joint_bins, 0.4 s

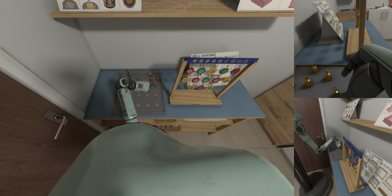R joints 1 17 105 -53 -102 113, 620 -194 904, 55 -34 -77, -52 -86 1, 28, tips 20 24 149, 20 89 150, 8 52 89, -13 49 79. Torso joints 583. Base. Camera 96 -23 1550, 51 -18 -84, -33 -94 0

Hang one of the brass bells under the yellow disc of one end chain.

123 135 99 117 113 173 61 128 128 128 128 128 128 128 128 128 128 128 128 128 128 128 128
